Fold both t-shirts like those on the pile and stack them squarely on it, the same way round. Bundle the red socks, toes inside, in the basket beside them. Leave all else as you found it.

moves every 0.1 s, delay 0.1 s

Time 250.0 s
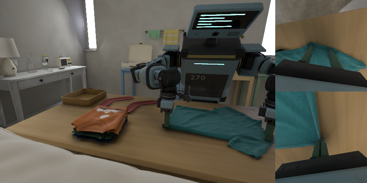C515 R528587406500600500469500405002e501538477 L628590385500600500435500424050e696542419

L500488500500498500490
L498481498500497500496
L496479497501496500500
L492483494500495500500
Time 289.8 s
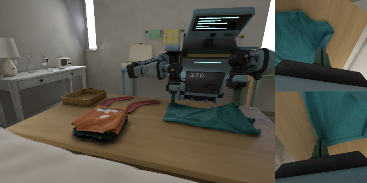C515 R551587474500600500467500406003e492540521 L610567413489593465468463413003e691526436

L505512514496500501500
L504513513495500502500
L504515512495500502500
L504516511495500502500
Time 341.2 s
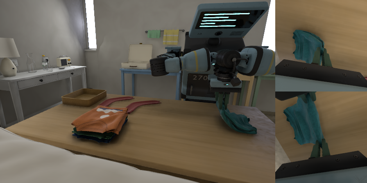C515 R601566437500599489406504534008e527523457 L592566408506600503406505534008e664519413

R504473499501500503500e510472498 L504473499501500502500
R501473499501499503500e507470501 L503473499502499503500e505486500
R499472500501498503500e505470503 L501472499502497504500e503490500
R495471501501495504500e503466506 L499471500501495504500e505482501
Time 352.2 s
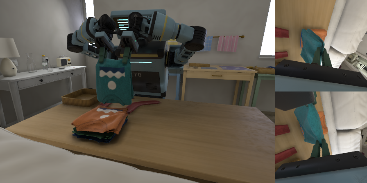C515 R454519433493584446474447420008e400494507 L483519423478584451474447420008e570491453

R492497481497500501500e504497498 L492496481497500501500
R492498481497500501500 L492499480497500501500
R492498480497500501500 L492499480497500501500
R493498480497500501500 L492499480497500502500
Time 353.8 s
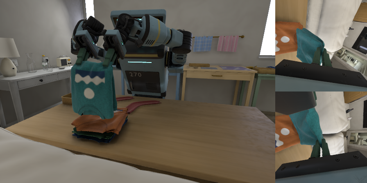C515 R440519396488570429478429433008e409499499 L469519387473570434478429433008e552497453

R493504481496500501500 L493505482495500501500
R494509482496500501500 L493509482496500501500
R494513483496500501500 L494513483496500501500
R495517487497500501500 L496517487497500501500
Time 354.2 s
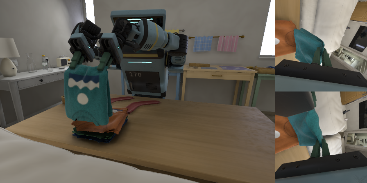C515 R437522389487566426479425437008e412501497 L466522379472566431479425437008e548499453

R498519493498500501500 L497519493498500501500
R500518497 L499519497
R500517501499500500500 L501518500
R502513506 L502512506
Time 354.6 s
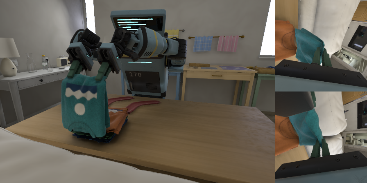C515 R436530386486564425480424438008e412506496 L465530377471565429480424439008e547504452

R503508513 L504507513
R506504520e485497509 L507504520e518495497
R507503524 L508503524
R507504525 L508503524
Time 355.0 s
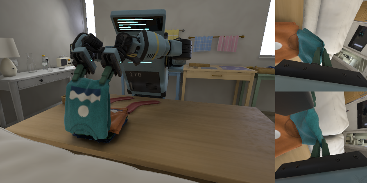C515 R438533393486564424480423439008e407508498 L467534383471564429480424439008e553505451

R507506523 L508504522
R506507520 L507506520
R506508519 L506508519499500500500
R506510518 L506509518
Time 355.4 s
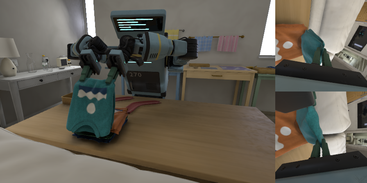C515 R442536404486564424480423439008e400508503 L471536394471564429480423439008e561504450

R505511517 L506510518
R505512517e492501504 L506512517e508501499
R505512517 L505513516e507499500
R504511515 L505511514e504503499
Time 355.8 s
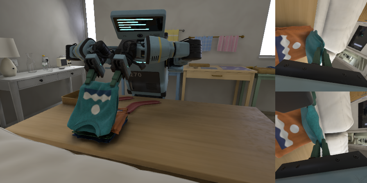C515 R444540410486564424480423439008e397509505 L473541401471564429480423439008e565505449

R504511512 L504510512e504504499
R503508508 L502508508
R502506505 L502506505
R501503502 L501503503
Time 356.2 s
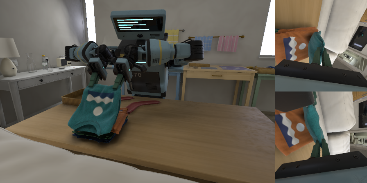C515 R445545415486564424480423439008e395511506 L474545406471564429480423439008e567506449

R500501501
hold
hold
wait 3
R501502502 L501502502
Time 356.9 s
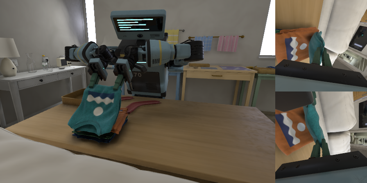C515 R445545415486564424480423439008e395511506 L475545406471564429480423439008e567506449

R502505505499500501500 L502505505
R503509509 L503508509499499500500
R504511511498500501500 L504510511498499501500
R503513511 L504512512498500501500
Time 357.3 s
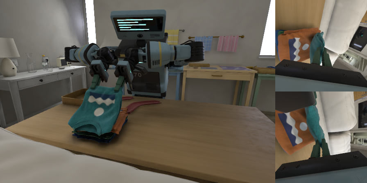C515 R447548419486562423481422440008e394513507 L476548409471563428481422440008e568508449

R503513511498500500500 L504513511498500500500
R503513511498500501500 L503513510498500500500
R503513510498500501500 L503513510498500501500
R503514509498500501500 L503514510
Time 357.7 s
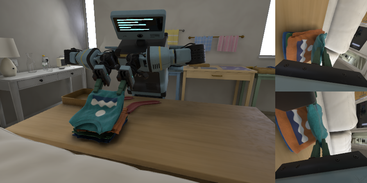C515 R448554424485560422481420443008e392517508 L477554414470561426481421442008e569511448

R503514509 L503514509498499501500
R503514509498500500500 L503514508
R502514508497500501500e499506501 L503514508498500500500
R502516507498500501500 L503515507497500501500
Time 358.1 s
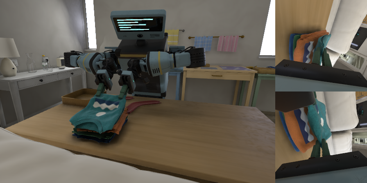C515 R449560427484558420482418445008e392520508 L479560418470559425482419444008e570515448

R503515507498500501500 L502516507497500501500
R502516507498500501500 L502516506498500501500
R502516506497500501500 L501515506498500501500e497507500
R501514505 L502514505497500501500
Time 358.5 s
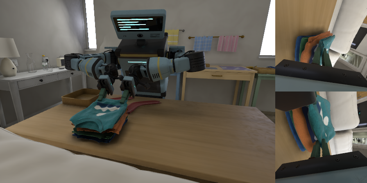C515 R450566430484555418483417447008e392524508 L479566420469556423483417447008e569519448

R501512504498500500500 L501512504
R501509502 L501509503499500500500
R501506501499500501500 L500505502
R500503501 L500503501
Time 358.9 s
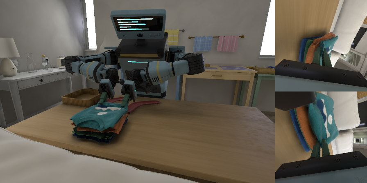C515 R451571431483553417483415449007e392528509 L480571422469554421484416449008e569521448

hold
R500500500
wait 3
R500501502 L500501502
R500501503500499499500 L501502504499500500500
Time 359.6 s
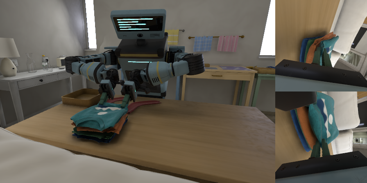C515 R451572432483553417484415450007e392528508 L480572422469554421484416449008e569522448

R501502504 L501502505
R501502504 L501502504
hold
hold
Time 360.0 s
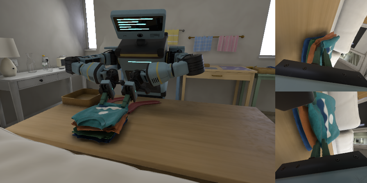C515 R451572433484553417484415449008e391529509 L480572424469553421484415450008e569523448

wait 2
R499498500500500500504 L499498500
R499496499500500500507 L499496499500501500507
R500495499 L499495498
R500496499500501500507 L500496498500500500512
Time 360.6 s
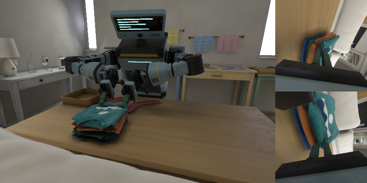C515 R451571433484553417484415449015e391528509 L480571424468553421483415450014e569522448

R499496499 L500496498
R499496498 L499496499
L499497499
hold
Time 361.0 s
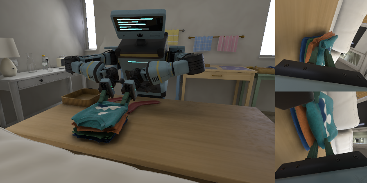C515 R451570433483553417483415449022e391527509 L480570423469553421483415450021e569521448

R500499500
hold
hold
hold
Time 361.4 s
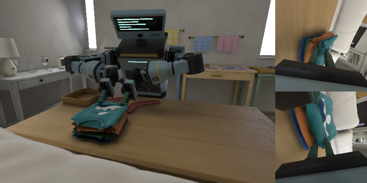C515 R451569433483553417483415450022e391527509 L480570423469553421483415450021e569521448

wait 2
R501500504 L502499504
R503499508499500500503 L503499508500500500503
R505498513e499497500 L505498514
R506498518501500500500 L506497518e500497500
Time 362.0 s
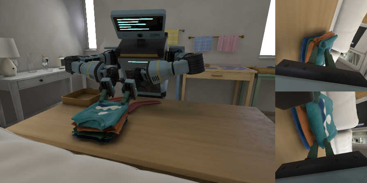C515 R452569435484552416483415450022e391528509 L481569425469553421483415450024e569521448

R507498520502499500500 L507497520501500500497e500495500
R506497520502500500500 L506497520502500500500
R505496518503500499500 L506496518504500499503
R505495516504500499500 L505494516505500498505
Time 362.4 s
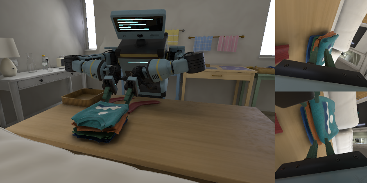C515 R454568443484554418483416448025e391526510 L484568434468555422483416448021e569520447

R504491514506500499500 L505492514505500498500
R505488513507500498504 L504488513506500498500
R504484511507500498500 L504484511507500497500
R503482510507500498500 L503482509507500497503
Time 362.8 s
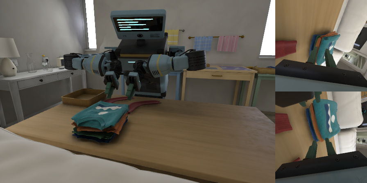C515 R457562450486563423481423440029e390522510 L486562441471563428480423440026e571516448

R502481508506500498500 L502482507507500498500e501485502
R502483505505500498500 L501483505506500499500e502484502
R501487503504500499500 L501487503504500499500e500490502
R500491501503500499500 L501491502502500499500
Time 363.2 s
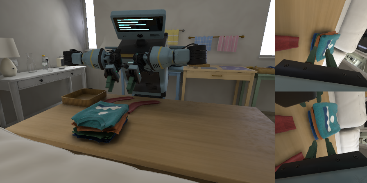C515 R458556453488568428479428435029e390518510 L487556443472569434479428434029e571511448

R500496500
R500499500 L500499500
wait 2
B499500500
B491498500
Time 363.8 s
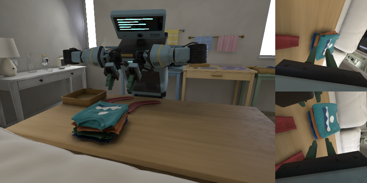C515 R458554453489570429478429433029e390516510 L487554443472570434478429433029e572510448

B478495500
L500498503500500500500 B463492499
B452490499
B447489499
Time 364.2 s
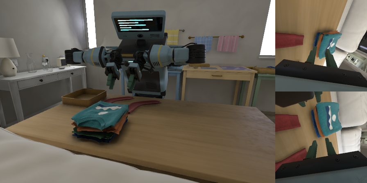C515 R458554461488570430478429433029e391516519 L487554451472571435478429433029e572510457

B449490499
B456491499
B468494499
B484497500
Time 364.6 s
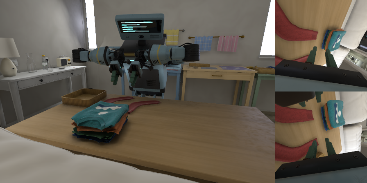C515 R460554485488570429478429433029e393516542 L489554475472570434478429433029e574510479

hold
hold
hold
hold
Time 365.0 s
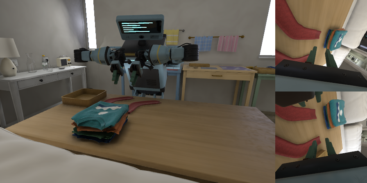C515 R461554488488570430478429433029e393516546 L490554478472570435478429433029e575510483

hold
hold
hold
hold
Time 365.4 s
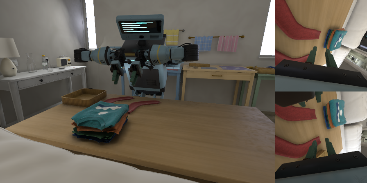C515 R461554488488570429478429433029e393516546 L490554478472570435478429433029e575510483

L500500501
R498500498502500500500 L500500504501502498500
R496500496505500499503 L500501508503505496503
R494501494508500498500 L500501513504507494500
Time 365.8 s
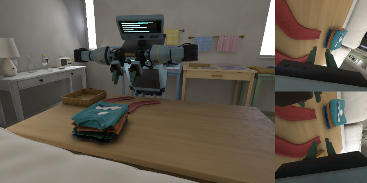C515 R460554488488571431478430432029e393516546 L490554480472572436475430433029e575509483

R492503493510501498500 L500502516505509493504
R491504492511501499500 L500505518506511492500
R491506491512501499500 L500507518507511491500
R491507492512501498500 L500507518507511491500
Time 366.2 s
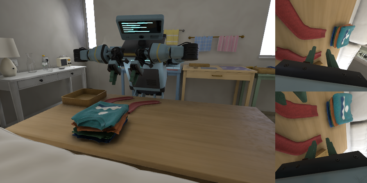C515 R457555485490580441476440423032e393515547 L490555486472578444460438432034e575508484

R491508492511500498500 L499508518506511492503
R491509492511500498503 L500510518506510492500
R492510492511501499500 L500511517506510492500
R492511492511501499500 L500511517506511491500e492499500
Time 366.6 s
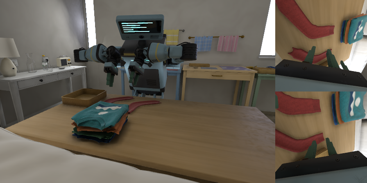C515 R453559481492590456474456414034e394516546 L490559494475586457442450435037e572508484

R492512492512500498500 L499512517506511491503e491499500
R491512492512501498500 L499512516507511492500
R491513492511501499500 L500513516507510492500
R492513492511500499500 L500514516506510491500
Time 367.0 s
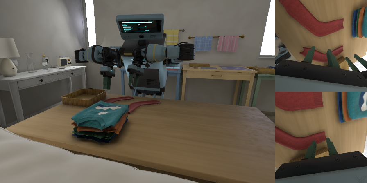C515 R449564478494596473472472408035e396517543 L490564501480593469426465442040e569509484

R492513492511500498503 L499514516506510492500
R492515492510501498500 L499515515507510494500
R492517492509501498500 L499517515508509495504
R493519493508500497500 L499520515508508496500
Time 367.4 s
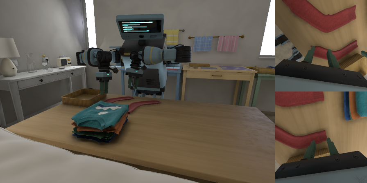C515 R445570474497599489471489405038e400520540 L489570508487597480415479452040e564512484

R492521493508500497500 L499522514507508497500
R493521493507500498500 L499521512507507497500
R495518494506500498500 L499518510506506497500
R496513496504500499500 L499513508504504498500
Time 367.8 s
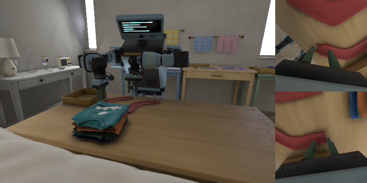C515 R442580471501600503470503405038e405526536 L489580515492600494408490461044e561520483

R497509498502500500500 L500509505503503499500
R499505499501500500500 L500504503
hold
L500500500
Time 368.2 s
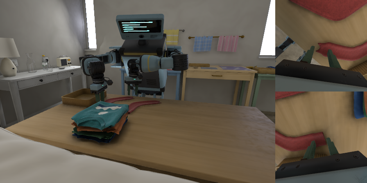C515 R441584470502600507471507405038e407527535 L489584517494600498407493465044e561522484

hold
hold
R499503500 L500503500
R499506501 L500507500
R498508501 L499508500
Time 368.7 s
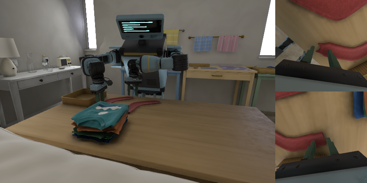C515 R441585470502600506470507405038e407527535 L489584517493600498407493465044e561523484

R498508501 L499508499
R499508501 L500508499
R499507501 L500507500
R500505500 L500504500
